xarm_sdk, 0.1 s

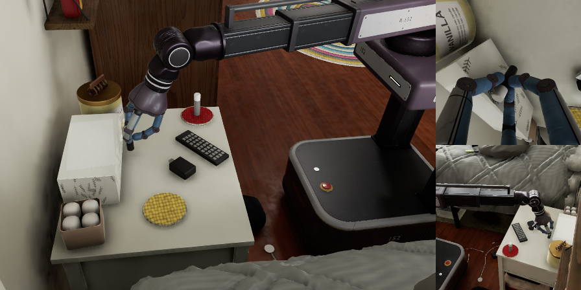R 875 208 63, 42 0 -91, -45 87 -21, 11, tips 0 -16 146, 7 4 142, -13 10 146. Camera 827 978 648, -16 -76 -63, -98 17 5
arm.set_servo_cartesian([875.3, 207.9, 63.0, -166.8, 21.6, -147.4])
arm.set_gripper_position(66)
arm.move_thumb(0.0, -15.8, 146.5)
arm.move_index(7.1, 4.5, 142.2)
arm.move_middle(-13.4, 9.5, 145.5)

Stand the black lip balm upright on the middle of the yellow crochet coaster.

arm.set_servo_cartesian([875.3, 208.0, 83.0, -166.8, 21.6, -147.4])
arm.set_gripper_position(0)
arm.move_thumb(0.0, -7.5, 142.8)
arm.move_index(5.6, 3.7, 141.4)
arm.move_middle(-7.9, -0.9, 141.3)
